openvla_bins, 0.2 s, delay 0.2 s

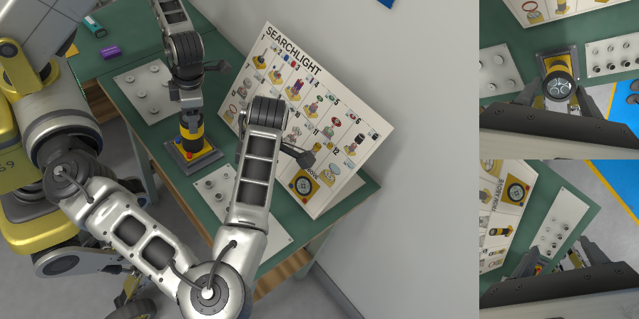R 32 47 790, -6 56 83, -15 81 -56, 80. L -118 -105 930, -6 56 83, 20 82 -54, 69. Base. Camera 860, 6 -56 -83

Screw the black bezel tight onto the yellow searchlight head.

128 128 128 128 128 128 185 124 111 114 128 128 128 160 128 128 128
